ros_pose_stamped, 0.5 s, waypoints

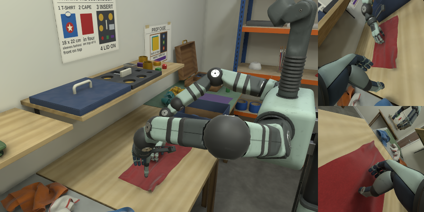R 532 55 22, 0 1 -100, -1 100 1, 50, tips 12 9 105, 18 71 106, 3 71 105, -11 71 102. L 453 311 150, 0 0 -100, -71 70 0, 55, tips 13 -5 105, 18 -73 105, 3 -73 105, -10 -73 102. Base. Camera 56 915 693, 45 -81 -39, -88 -48 0
right_pose: {position: {x: 0.5321, y: 0.0555, z: 0.0218}, orientation: {x: 0.005, y: -1.000, z: -0.006, w: 0.001}}
right_gripper: {position: 0.0499}
right_thumb: {thumb_x: 0.0124, thumb_y: 0.0085, thumb_z: 0.1046}
right_index: {index_x: 0.0177, index_y: 0.0711, index_z: 0.1056}
right_middle: {middle_x: 0.0032, middle_y: 0.0709, middle_z: 0.1052}
right_ring: {ring_x: -0.0108, ring_y: 0.0709, ring_z: 0.1020}
left_pose: {position: {x: 0.4533, y: 0.3109, z: 0.1499}, orientation: {x: 0.386, y: -0.923, z: 0.000, w: 0.002}}
left_gripper: {position: 0.0549}
left_thumb: {thumb_x: 0.0126, thumb_y: -0.0054, thumb_z: 0.1046}
left_index: {index_x: 0.0176, index_y: -0.0729, index_z: 0.1051}
left_middle: {middle_x: 0.0032, middle_y: -0.0729, middle_z: 0.1048}
left_ring: {ring_x: -0.0103, ring_y: -0.0735, ring_z: 0.1022}
base: {forward: 0.0000, left: 0.0000, turn_left: 0.000}

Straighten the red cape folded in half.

right_pose: {position: {x: 0.5319, y: 0.0551, z: 0.0127}, orientation: {x: 0.004, y: -1.000, z: -0.009, w: 0.003}}
right_gripper: {position: 0.0500}
right_thumb: {thumb_x: 0.0126, thumb_y: 0.0083, thumb_z: 0.1046}
right_index: {index_x: 0.0177, index_y: 0.0718, index_z: 0.1051}
right_middle: {middle_x: 0.0032, middle_y: 0.0711, middle_z: 0.1052}
right_ring: {ring_x: -0.0108, ring_y: 0.0707, ring_z: 0.1019}
left_pose: {position: {x: 0.4531, y: 0.3109, z: 0.1501}, orientation: {x: 0.386, y: -0.923, z: 0.000, w: 0.003}}
left_gripper: {position: 0.0552}
left_thumb: {thumb_x: 0.0126, thumb_y: -0.0056, thumb_z: 0.1045}
left_index: {index_x: 0.0176, index_y: -0.0730, index_z: 0.1051}
left_middle: {middle_x: 0.0032, middle_y: -0.0731, middle_z: 0.1049}
left_ring: {ring_x: -0.0103, ring_y: -0.0737, ring_z: 0.1022}
base: {forward: -0.0002, left: 0.0001, turn_left: 0.000}
